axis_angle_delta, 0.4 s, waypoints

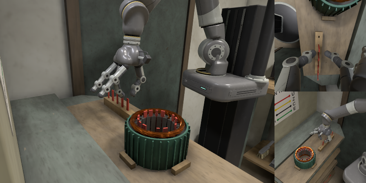R 500 59 132, 8 2 -100, 97 25 8, 25, tips 0 -25 176, 30 124 157, 0 23 178, -30 124 157. Camera 713 689 363, -35 -88 -33, -93 36 3

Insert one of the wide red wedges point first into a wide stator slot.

position: -0.1 0.0 -0.9; rotation: -0.67 -0.71 -0.22 0.1; gripper: 1.6; thumb: 0.0 0.5 0.0; index: 0.0 0.0 0.0; middle: 0.0 -0.5 0.0; ring: 0.0 0.0 0.0
